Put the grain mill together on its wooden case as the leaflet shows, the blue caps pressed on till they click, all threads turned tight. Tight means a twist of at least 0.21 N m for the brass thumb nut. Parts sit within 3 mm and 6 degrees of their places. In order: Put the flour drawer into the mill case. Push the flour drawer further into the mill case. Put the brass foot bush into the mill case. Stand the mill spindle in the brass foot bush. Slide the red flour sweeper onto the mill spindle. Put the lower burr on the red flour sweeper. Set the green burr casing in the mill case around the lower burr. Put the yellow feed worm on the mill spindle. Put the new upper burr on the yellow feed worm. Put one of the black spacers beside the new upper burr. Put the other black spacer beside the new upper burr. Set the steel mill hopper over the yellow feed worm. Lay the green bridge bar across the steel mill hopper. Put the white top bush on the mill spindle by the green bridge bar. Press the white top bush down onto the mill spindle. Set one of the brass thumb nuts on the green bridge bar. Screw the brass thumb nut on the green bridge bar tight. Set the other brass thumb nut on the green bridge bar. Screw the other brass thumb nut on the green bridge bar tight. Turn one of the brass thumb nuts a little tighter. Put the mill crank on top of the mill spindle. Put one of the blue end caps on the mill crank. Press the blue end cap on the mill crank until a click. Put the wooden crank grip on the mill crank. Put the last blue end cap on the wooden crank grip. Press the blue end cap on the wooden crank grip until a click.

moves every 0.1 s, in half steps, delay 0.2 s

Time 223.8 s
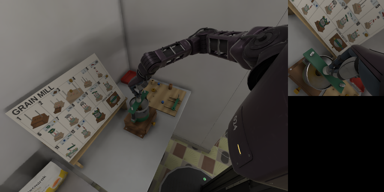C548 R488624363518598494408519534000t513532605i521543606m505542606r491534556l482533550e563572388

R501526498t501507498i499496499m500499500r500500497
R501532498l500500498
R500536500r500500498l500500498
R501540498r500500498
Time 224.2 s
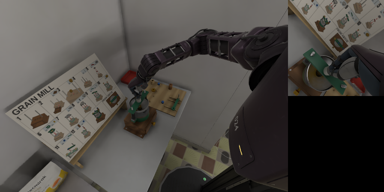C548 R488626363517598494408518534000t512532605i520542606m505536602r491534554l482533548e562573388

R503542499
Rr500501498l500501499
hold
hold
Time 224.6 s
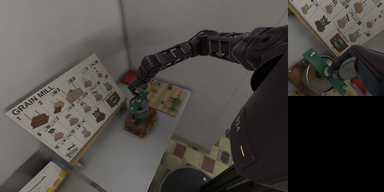C548 R487627363515599494408517535000t513529605i520538604m504532600r491534551l482533546e562574388

R507520499t500509498i500502501m501509506l501500500
R507504499t500499499i502511503m502519507r500500502l501499502
R504502497t500488499i501521502m501526506r500499504l501499503
R501504498t499483499i502525501m501528504r500500503l500500503
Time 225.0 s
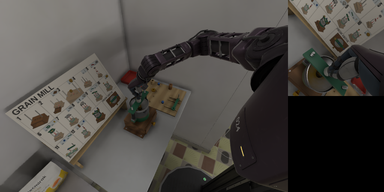C548 R487627363516598493408518534000t513529605i520540605m504533600r492534550l482534546e562574388

Ri500523499m501528504r500501503
R496508498i500522498m500523502r500500502l500500501
R496504498i499521498m500508500
R497498501i499507499m500501500
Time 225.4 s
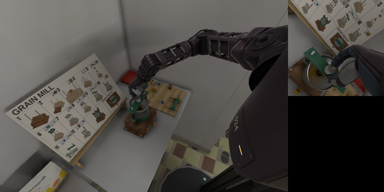C548 R488627363517598493408519534033t512514604i520557605m505563605r492535554l482534549e563573388

R502486513i499497501l500499501
R504478525i500494502m500498500
R504476546499498502500i500495501
R504482564497496501500
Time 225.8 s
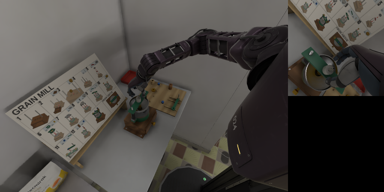C548 R488626364518598493408519534043t512513604i520571604m505567605r492534555l482533549e563573388

R505500587493490505500
R503522607489486508500
R503550611490488510500
R503574602492492510500
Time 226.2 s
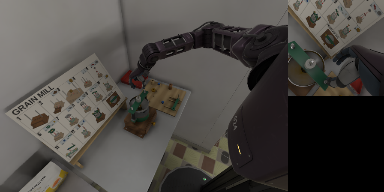C548 R489624379516598491406518529041t512512604i520566605m505566605r492534555l482533550e568567390

R505594587497498510500
R506608572501502510500e481542485
R507618558506508510500
R504622546510510510500
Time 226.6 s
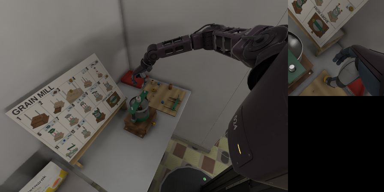C548 R489639399510598486404514525041t512513604i520566605m505566605r492534555l482533550e569569390

R502622529517512511500
R499616515520512509500
R498596504518508505500
R495570497512504502500
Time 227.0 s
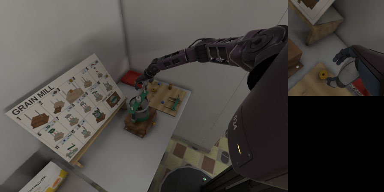C548 R489662408502600493405505532041t512513604i520566605m505566605r492534555l482533550e564581385

R498538495506502501500
hold
hold
R500498496
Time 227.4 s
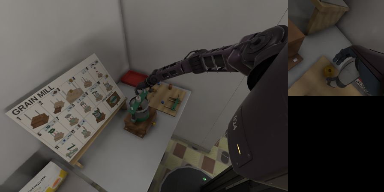C548 R489674409500600500406500535041t512513604i520566605m505566605r492534555l482533550e558590378

hold
R498504495
R497512494
R497518494
R498518495
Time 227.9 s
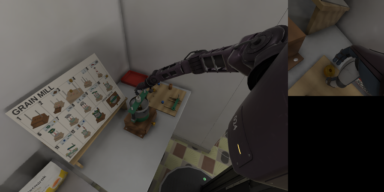C548 R489675409500600500406500535041t512513604i520566605m505566605r492534555l482533550e558590377

R500512496502500501500
hold
R501500498
hold
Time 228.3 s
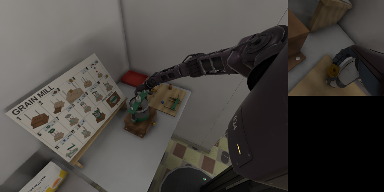C548 R488678408500600500406500535041t512513604i520566605m505566605r492534555l482533550e555593375

hold
Rt500505500i500495500m500495500
hold
Rm500495500
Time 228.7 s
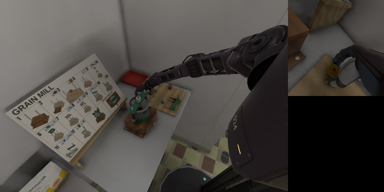C548 R488679408500600500406500535040t512513604i520566605m505566605r492534555l482533550e555593374

Rt500504500i500496500m500495500
Ri500496500m500495500
Rt500503500i500496500m500495500
Rt500504500i500496500m500495500
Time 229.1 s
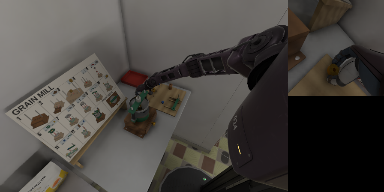C548 R488679408500600500406500535029t512518604i520560605m505559605r492534555l482533550e555593374

Rt500499500i500496500m500501500
Ri500496500m500501500
Rt500502500i500501500m500499500
Rt501508499i500499500m500496499
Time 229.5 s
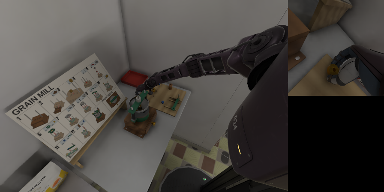C548 R488678408500600500406500535025t513519605i520556605m505556606r492534555l482533550e555593374

Rt501510499m500495499r500500497l501500498
R502496496t500506499i500498499m500496499
R501480498499500502500t500506499i500497499
R504460500t500507498i499496499m500494498r500500498l501500498
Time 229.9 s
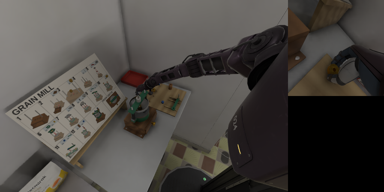C548 R488678408500600500406500535023t513520605i520556606m505556606r492534554l482533549e555593374

R511432504496502507500t500508498r500500498
R520410504494502511500t500509498i499496499m500493498r500500498l500500498
R524388502493502512500t500510498i500496499r500500498l500500498
R527376492493500512500t500512498i500495499r500500498
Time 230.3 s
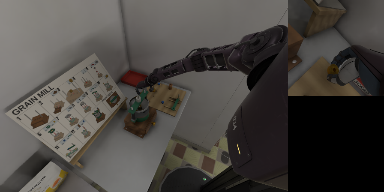C548 R489670409497600499407498536023t513520604i520555605m506556606r492534551l483533547e560589379

R522370476495500509500t500513497m499493497r500500498l500501498
R518372462495498504500m499492497r500501498
R513376448497496501500
R510382437499496497500l500501499
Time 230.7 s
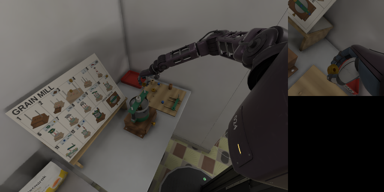C548 R494646407490599496407492536022t513520605i520554605m505556606r492534549l482533544e576574388

R507390421501496494500
R503404411503496490500
R499436397505498487500r499501499l500501499
R497470393507500488500e480522498
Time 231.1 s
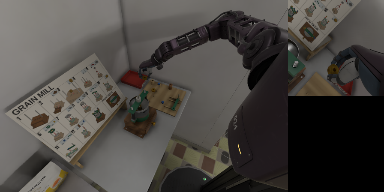C548 R496624395492600496406494534022t513521605i520554605m505555606r492534548l482534543e584558392

R494508419505502491500e477538496
R495528454503502495500
R498528483
hold
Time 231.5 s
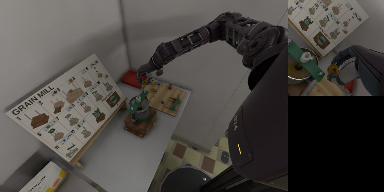C548 R496618379499600500406499534022t513521605i520554605m505555606r491535547l482535543e581560392

hold
hold
hold
R497506496502500501500
R497514494504500500500
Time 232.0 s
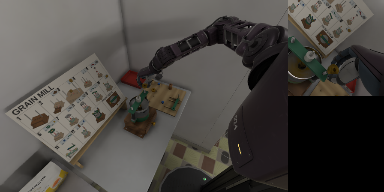C548 R496622377500600500406500535022t513521605i520554605m505555606r491535547l482535543e580563391

R498522495
R499524497
R499522497
R499514497
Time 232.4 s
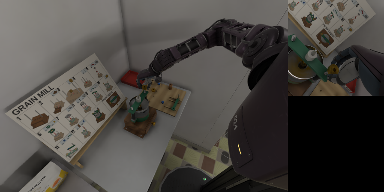C548 R495624377500600502406499535022t513521605i520554605m505555606r491535547l482535543e579565391

R501506498
hold
R499500497
hold
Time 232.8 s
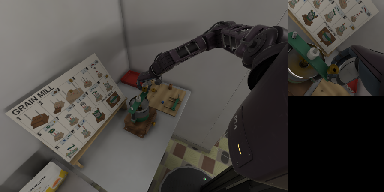C548 R495628377500600502406499535022t513521605i520554605m505555606r491535547l482535543e579567390

hold
R501506498
R501512498
R499516497
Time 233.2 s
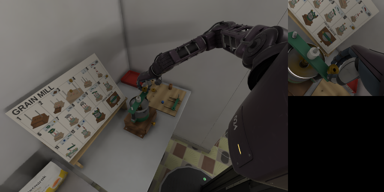C548 R495628377500600502406499535022t513521605i520554605m505555606r491535547l482535543e579567390

R499512497
hold
R501502498
hold
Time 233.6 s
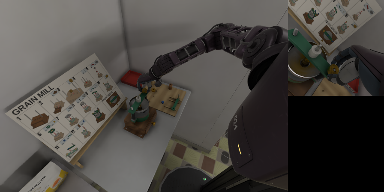C548 R495631377500600502406499535021t513521605i520554605m505555606r491535547l482535543e579568390

hold
Rt500509498i499496499m500494498r500501500
R501502498t500503499i500499499m500498499
Rt500499500i500501500m500501500r500499500
Rt500497500i500503500m500503500r500499500
R498500499t500495500i500505500m500505500
R496498500t500484500i500518500m500518499r500499503l500499503
R492496502t500483500i500520500m500519499l500499502
R488496500t500488500i500515500m500514500r500499506l501498505
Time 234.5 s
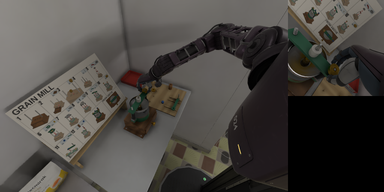C548 R495631377500600502406499535030t512517604i520559605m505560606r491535547l482535543e579569390

R482498492m500505500l500499502
R474498486
R468500487r500500502l500500501
R466500495r500500502
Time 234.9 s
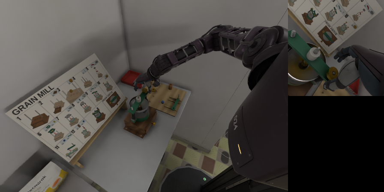C548 R493630376500600502406499535062t512502605i520577605m505577605r491534553l482533547e578570389

R469500506
R473498515l501500501
R480498523l500500501
R487498532t497506500l500500501
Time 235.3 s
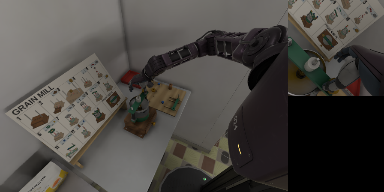C548 R487631376500600502406500535066t514498604i520577605m505577605r491533555l482533548e573574388

R497498535t494508501l500500501
R507498533t490508501
R519500528502498501500t488507501l501500501
R528502520t483505501
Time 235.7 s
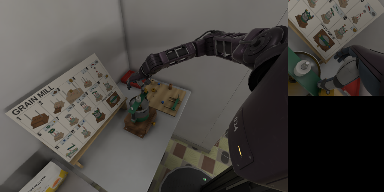C548 R484630380500600501406499535065t527499604i520577605m505577605r491534555l482533549e571575388

R533504507501496498500t479499500
R534504489t480489500
R526504473t482484498
R511502463t489482498
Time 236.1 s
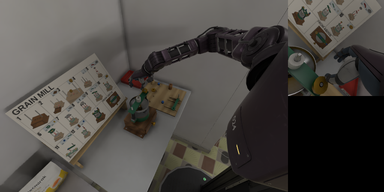C548 R488630383499600501406499535046t514518604i520577605m505577605r491534555l482533550e574571389

R495500463500498500500t496486498
R484500471t502491499
R477500483t507495501
R473500492t509499502
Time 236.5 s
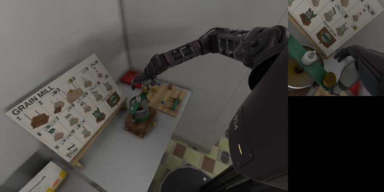C548 R490631378500600501406499534066t498498602i520577605m505577605r491534555l482533550e575572389

R471498502t511504502
R473500512t511508502
R479500525t507512502
R489500533t501512501
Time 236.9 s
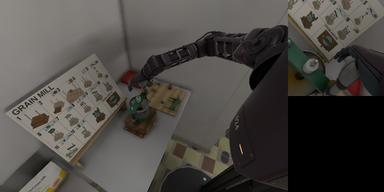C548 R486630376500600501406500534073t511491603i520577605m505577605r491534555l482533550e572575387

R504500534500498500500t496511501
R518500530t493509500
R527502522t489504500
R532502508500498500500t489497500
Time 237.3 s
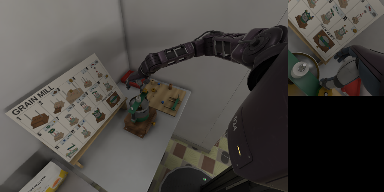C548 R483630380500600500406500534061t523503604i520577605m505577605r491534555l482533550e571575388

R531502494t489492500
R528502483t492488500
R520502472t496485500
R509500466t501485500
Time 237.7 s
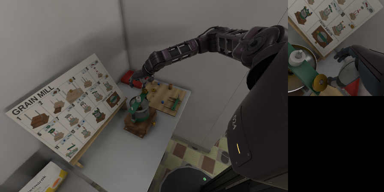C548 R488631384500600500406500533050t511514604i520577605m505577605r491534555l482533550e575571389

R495500468t505488500
R484498471t508493500
R477500480500500500500t508499500
R474500490t507503501
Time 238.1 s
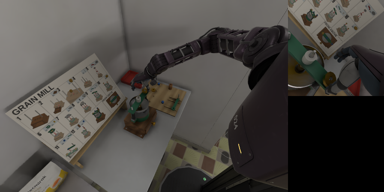C548 R490631378500600501405500532068t507496603i520577605m505577605r491534555l482533550e576572389

R475500504t504504501
R478498515t502506501
R486500522t499507500
R493500526t496508500
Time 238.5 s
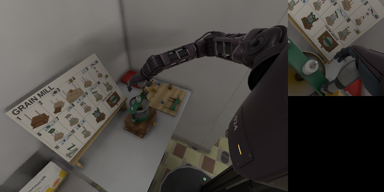C548 R485631377500600500405500532069t516495604i520577605m505577605r491534555l482533550e572575387

R499500522t493507500
Rt491506501
R503502506500498500500t489502500
Rt489499500
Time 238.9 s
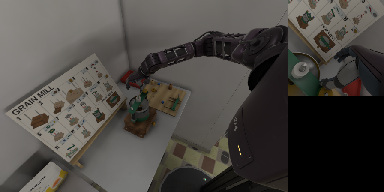C548 R483631380500600500406500533060t521504604i520577605m505577605r491534555l482533550e570575387

Rt490497499
Rt491495499
R504500497t494494499
Rt496492500
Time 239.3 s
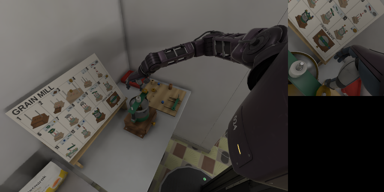C548 R483631381500600500405500532056t511508604i520577605m505577605r491534555l482533550e571575388

Rt498492500
Rt499491499
Rt500491499
Rt500490499
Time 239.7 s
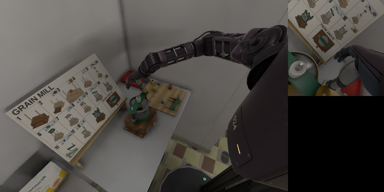C548 R483631381499600500405500532058t509506605i520577605m505577605r491534555l482533550e571575388

R509500500t501489499
R516500509t502489499
R526500512t502488498
R535500508t501487498
R536500497t501486498
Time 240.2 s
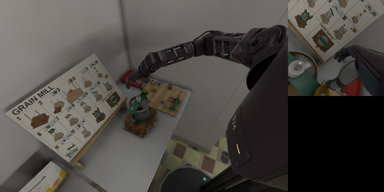C548 R483631382499600500405499532058t511506605i520577605m505577605r491534555l482533550e571574388

R532500483t503486498
R521500475t504491498
R509500471t504498500
R498500471t501507501
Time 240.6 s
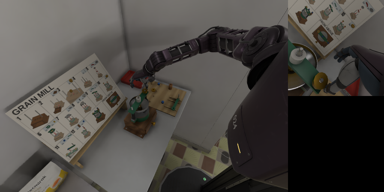C548 R489631383500600500405500532069t510495603i520577605m505577605r491534555l482533550e576571389

R488500473t500509502
R482500479
R474498486t500507501
R471498495t501508501
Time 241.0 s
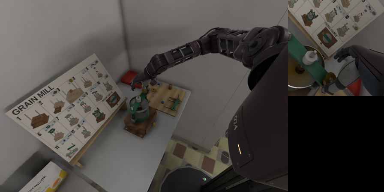C548 R489631378500600500405500532068t512496604i520577605m505577605r491534555l482533550e575573388

R473500508t501509501
R480500521t500510501
R489500528t498510501
R501500532t495508500
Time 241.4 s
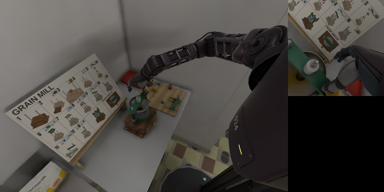C548 R485631376500600500405500532066t515498604i520577605m505577605r491534555l482533550e571576387

R510500531t492505500
R521500525t490500500
R527500513t491496500
R530500498t493492499
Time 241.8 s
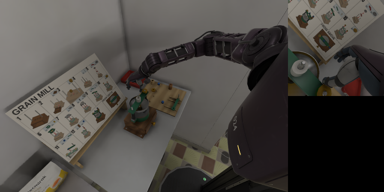C548 R484631381500600500405500532054t517510605i520577605m505577605r491534555l482533550e571575388

R528500486t496490499
R521500478t499489499
R512500470t503489499
R501500469t506491500e496502500
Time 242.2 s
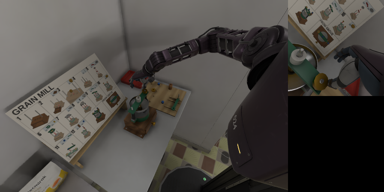C548 R489631383500600500405500532054t506510604i520577605m505577605r491534555l482533550e575572389

R490500467t508493500
R479498475t510498501
R473500483t509501501
R471500495t508504501
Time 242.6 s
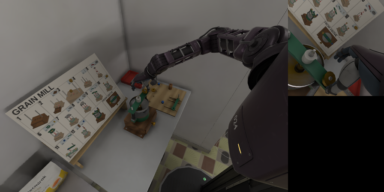C548 R490631379500600500405500532066t505498603i520577605m505577605r491534555l482533550e575572389

R473500508t504505501
R480500519t501505500
R492498527t498505500
R503500527t496504500
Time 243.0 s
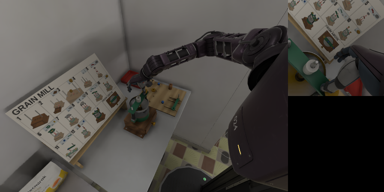C548 R485631376500600500405500532067t516497604i520577605m505577605r491534555l482533550e571575387

R512500527t493503500
R521500523
R530502516t489497500
R533502502t487492500
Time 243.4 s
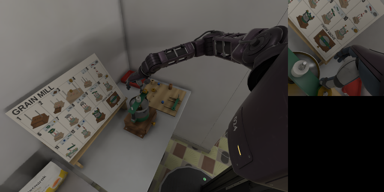C548 R483631381499600500405500532058t523506604i520577605m505577605r491534555l482533550e571574388

R534502489t487487500
R525502475t492484499
R514500467t498486499
R500500466t501490499
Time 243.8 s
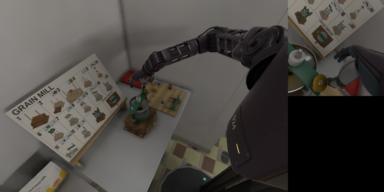C548 R488631383500600500405500532054t508510604i520577605m505577605r491534555l482533550e575571389

R489500471t503495500
R480500478t505501501
R475500487t506505501
R474500497t507509501
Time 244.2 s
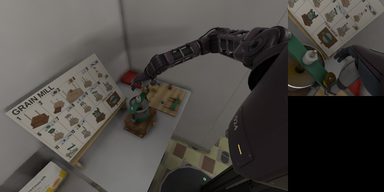C548 R489631378500600500405500532069t506495603i520577605m505577605r491534555l482533550e575573389

R475500509t504510501
R479498518t501511501
R487500527t498509500
R494500527t496508500
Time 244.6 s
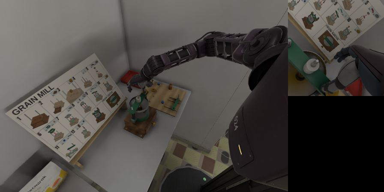C548 R485631376500600500405500532066t516498604i520577605m505577605r491534555l482533550e571576387

R501500519t493505500
Rt491501500
Rt493498500
Rt495496500
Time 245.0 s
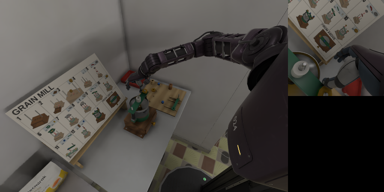C548 R483631380500600500405500532057t519507604i520577605m505577605r491534555l482533550e571575388

Rt497495500
Rt498493500
Rt498492500
R498496499t499491500
